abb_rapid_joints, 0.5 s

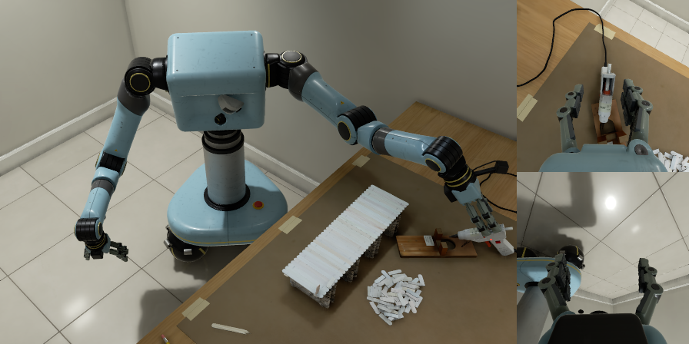R joints 27 26 89 25 -115 -1, 424 -406 402, -31 0 -95, 0 -100 0, 104. L joints 102 27 32 -23 -84 -136, 735 666 839, 24 61 -76, 95 -30 6, 64. Torso joints 114. Camera 1551 58 1764, -75 4 -67, 6 100 -1
T_ROB_R: MoveAbsJ [26.9,25.7,88.7,25.4,-115.0,-0.5], vmax, fine, tool0;
T_ROB_R: g_MoveTo 104.0;
T_ROB_L: MoveAbsJ [101.8,26.9,31.6,-23.3,-83.9,-135.9], vmax, fine, tool0;
T_ROB_L: g_MoveTo 64.4;
Set_torso [113.9];

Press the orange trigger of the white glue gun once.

T_ROB_R: MoveAbsJ [26.8,25.7,88.8,25.5,-115.0,-0.5], vmax, fine, tool0;
T_ROB_L: MoveAbsJ [104.9,32.3,31.3,-9.3,-87.4,-127.6], vmax, fine, tool0;
